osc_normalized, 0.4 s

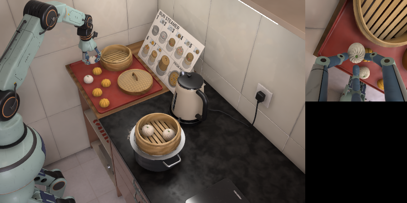R 471 385 73, 3 3 -100, 12 -99 -2, 35, tips 0 -29 146, 24 16 146, -17 10 143. Base. Camera 38 -1018 1159, 36 61 -70, 86 -51 0

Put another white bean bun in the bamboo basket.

[0.030, -0.557, 0.134, -0.022, 0.018, 0.021, 0.71, 0.000, 0.000, 0.000, 0.006, -0.004, 0.001, 0.000, 0.000, 0.000, 0.000, 0.000, 0.000]
